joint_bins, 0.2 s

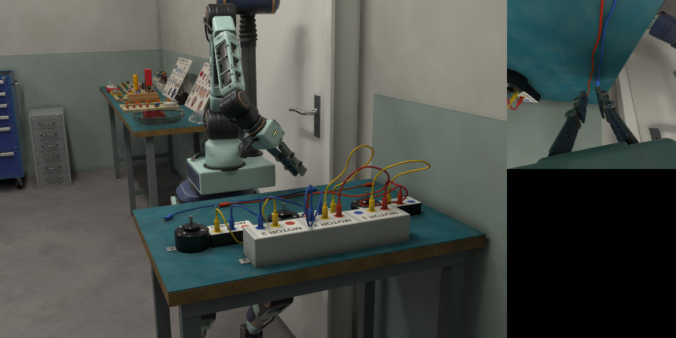R joints 12 10 3 126 46 64 29, 377 128 906, -4 67 -74, -92 -31 -23, 22. Torso joints 219. Base. Camera 1827 -480 1333, -92 30 -26, 32 95 -2

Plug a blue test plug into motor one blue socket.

130 130 127 136 135 128 126 40 128 128 128 128
